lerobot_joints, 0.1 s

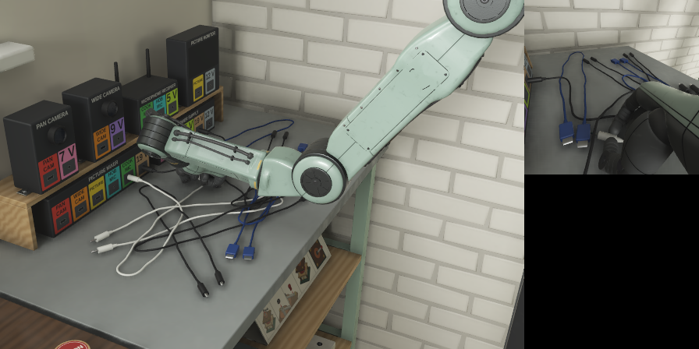R joints -5 28 69 -48 -104 139, 663 -137 -2, 39 -36 -85, -68 -73 0, 0, tips 23 41 128, 25 66 130, 8 53 78, -14 50 71. Torso joints 625. Base. Camera -47 1004 707, 39 -80 -46, -90 -45 2
{"j1.pos": -4.6, "j2.pos": 27.9, "j3.pos": 69.1, "j4.pos": -47.5, "j5.pos": -103.7, "j6.pos": 139.3, "grip.pos": 0, "thumb_x.pos": 23.0, "thumb_y.pos": 41.3, "thumb_z.pos": 128.0, "index_x.pos": 24.7, "index_y.pos": 66.0, "index_z.pos": 130.5, "middle_x.pos": 8.4, "middle_y.pos": 52.6, "middle_z.pos": 78.1, "ring_x.pos": -13.9, "ring_y.pos": 49.7, "ring_z.pos": 70.6, "t1.pos": 625.2, "forward.pos": 0.0, "left.pos": 0.0, "turn_left.pos": 0.0}

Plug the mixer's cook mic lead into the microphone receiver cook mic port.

{"j1.pos": -4.6, "j2.pos": 27.9, "j3.pos": 68.7, "j4.pos": -47.5, "j5.pos": -103.5, "j6.pos": 139.4, "grip.pos": 0, "thumb_x.pos": 22.9, "thumb_y.pos": 44.8, "thumb_z.pos": 126.5, "index_x.pos": 25.4, "index_y.pos": 62.7, "index_z.pos": 128.7, "middle_x.pos": 8.4, "middle_y.pos": 53.6, "middle_z.pos": 75.7, "ring_x.pos": -13.9, "ring_y.pos": 50.6, "ring_z.pos": 68.2, "t1.pos": 625.0, "forward.pos": -0.1, "left.pos": 0.0, "turn_left.pos": 0.0}
